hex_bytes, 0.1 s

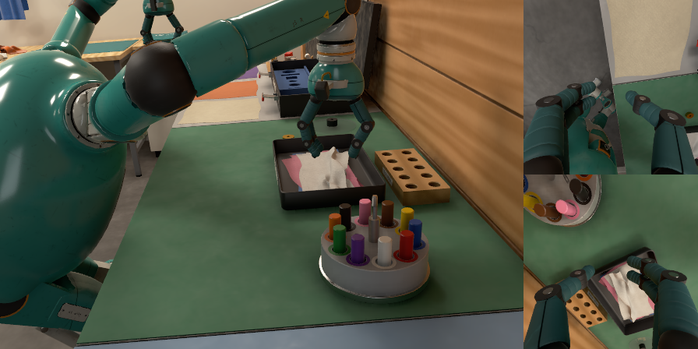R 105 295 766, -2 100 0, -93 -2 37, 46, tips 0 -32 146, 12 31 147, -12 31 147. L -303 201 1451, 0 100 1, 99 0 -17, 42, tips 0 30 146, 12 -29 147, -12 -29 146. Base. Camera 433, -3 40 92, 100 7 0

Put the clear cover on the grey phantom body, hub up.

6EE85F817802800860A35800800800800800800800800800800800800800800800AAB800800800800800800800800800800800800
